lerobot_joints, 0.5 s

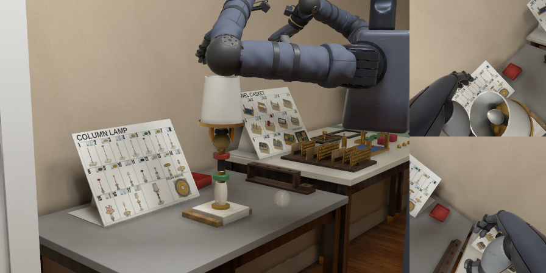R joints 122 58 -86 130 86 -99 82, 427 -214 474, 0 0 -100, 98 -22 0, 50, tips 15 14 124, 24 79 125, 6 79 125, -10 40 67, -21 39 60. L joints 94 42 -58 116 80 -94 46, 483 118 478, 0 -1 -100, -91 42 0, 96, tips 14 27 114, 21 -121 114, 4 -122 116, -13 -122 111, -28 -117 92. Torso joints 729. Base. Camera -208 1562 560, 45 -87 -19, -89 -46 0
{"right_j1.pos": 122.3, "right_j2.pos": 57.8, "right_j3.pos": -86.3, "right_j4.pos": 129.5, "right_j5.pos": 86.0, "right_j6.pos": -98.8, "right_j7.pos": 81.7, "right_grip.pos": 52, "right_thumb_x.pos": 15.0, "right_thumb_y.pos": 14.1, "right_thumb_z.pos": 124.0, "right_index_x.pos": 23.6, "right_index_y.pos": 79.2, "right_index_z.pos": 125.1, "right_middle_x.pos": 6.0, "right_middle_y.pos": 79.1, "right_middle_z.pos": 124.9, "right_ring_x.pos": -9.9, "right_ring_y.pos": 40.0, "right_ring_z.pos": 66.5, "right_little_x.pos": -21.3, "right_little_y.pos": 39.1, "right_little_z.pos": 60.0, "left_j1.pos": 93.8, "left_j2.pos": 42.3, "left_j3.pos": -58.3, "left_j4.pos": 115.5, "left_j5.pos": 79.7, "left_j6.pos": -94.4, "left_j7.pos": 45.6, "left_grip.pos": 100, "left_thumb_x.pos": 13.5, "left_thumb_y.pos": 27.1, "left_thumb_z.pos": 113.9, "left_index_x.pos": 21.2, "left_index_y.pos": -120.9, "left_index_z.pos": 114.5, "left_middle_x.pos": 4.2, "left_middle_y.pos": -122.0, "left_middle_z.pos": 115.5, "left_ring_x.pos": -12.6, "left_ring_y.pos": -122.5, "left_ring_z.pos": 111.2, "left_little_x.pos": -28.2, "left_little_y.pos": -117.3, "left_little_z.pos": 92.1, "t1.pos": 728.7, "forward.pos": 0.0, "left.pos": 0.0, "turn_left.pos": 0.0}

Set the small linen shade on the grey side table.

{"right_j1.pos": 122.3, "right_j2.pos": 57.8, "right_j3.pos": -86.3, "right_j4.pos": 129.5, "right_j5.pos": 86.0, "right_j6.pos": -98.8, "right_j7.pos": 81.7, "right_grip.pos": 52, "right_thumb_x.pos": 15.1, "right_thumb_y.pos": 13.8, "right_thumb_z.pos": 124.0, "right_index_x.pos": 23.6, "right_index_y.pos": 78.9, "right_index_z.pos": 124.9, "right_middle_x.pos": 6.0, "right_middle_y.pos": 79.3, "right_middle_z.pos": 124.9, "right_ring_x.pos": -9.8, "right_ring_y.pos": 40.7, "right_ring_z.pos": 65.9, "right_little_x.pos": -21.5, "right_little_y.pos": 39.2, "right_little_z.pos": 59.5, "left_j1.pos": 89.5, "left_j2.pos": 44.5, "left_j3.pos": -59.5, "left_j4.pos": 118.7, "left_j5.pos": 76.4, "left_j6.pos": -91.5, "left_j7.pos": 46.0, "left_grip.pos": 100, "left_thumb_x.pos": 15.3, "left_thumb_y.pos": 22.4, "left_thumb_z.pos": 116.1, "left_index_x.pos": 21.2, "left_index_y.pos": -118.9, "left_index_z.pos": 116.0, "left_middle_x.pos": 4.2, "left_middle_y.pos": -119.9, "left_middle_z.pos": 115.9, "left_ring_x.pos": -12.6, "left_ring_y.pos": -118.5, "left_ring_z.pos": 114.7, "left_little_x.pos": -28.2, "left_little_y.pos": -114.3, "left_little_z.pos": 94.1, "t1.pos": 728.6, "forward.pos": 0.0, "left.pos": 0.0, "turn_left.pos": 0.0}
